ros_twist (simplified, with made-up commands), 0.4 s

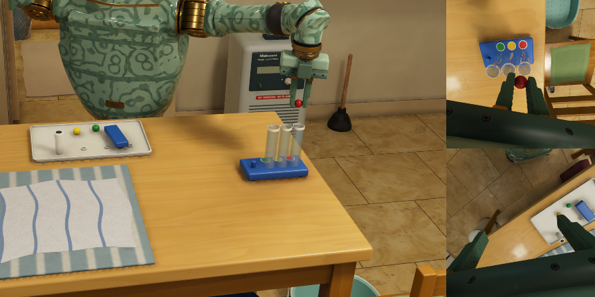R 380 -158 304, 0 0 -100, 0 100 0, 110. L 541 563 199, 0 -1 -100, -8 100 -1, 19. Base. Camera 2200 564 938, -88 -9 -47, -14 99 7

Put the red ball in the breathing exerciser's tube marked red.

right_twist: {linear: {x: 0.000, y: 0.000, z: 0.000}, angular: {x: 0.00, y: 0.00, z: 0.00}}
right_gripper: {position: 0.110}
left_twist: {linear: {x: 0.002, y: 0.006, z: -0.015}, angular: {x: 0.00, y: 0.00, z: 0.00}}
left_gripper: {position: 0.016}
cmd_vel: {linear: {x: 0.000, y: 0.000}, angular: {z: 0.000}}
